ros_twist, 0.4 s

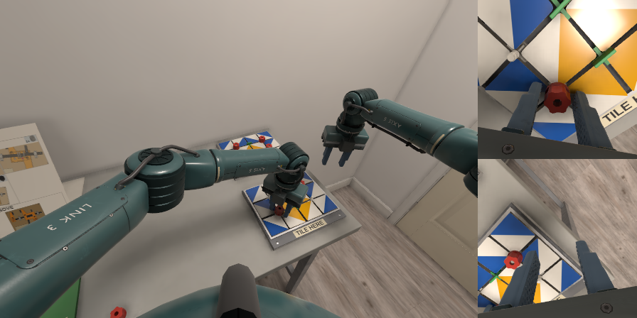R 595 -305 120, 1 1 -100, -14 -99 -1, 42. L 468 -124 40, 0 0 -100, -55 -84 0, 37. Base. Head 0 42. Camera 113 0 572, 74 0 -67, 0 -100 0

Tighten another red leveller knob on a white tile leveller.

right_twist: {linear: {x: 0.000, y: 0.000, z: 0.000}, angular: {x: 0.00, y: 0.00, z: 0.00}}
right_gripper: {position: 0.042}
left_twist: {linear: {x: 0.000, y: 0.000, z: 0.000}, angular: {x: 0.01, y: 0.00, z: 2.17}}
left_gripper: {position: 0.037}
cmd_vel: {linear: {x: 0.000, y: 0.000}, angular: {z: 0.000}}
head: {pan: 0.00, tilt: 0.00}
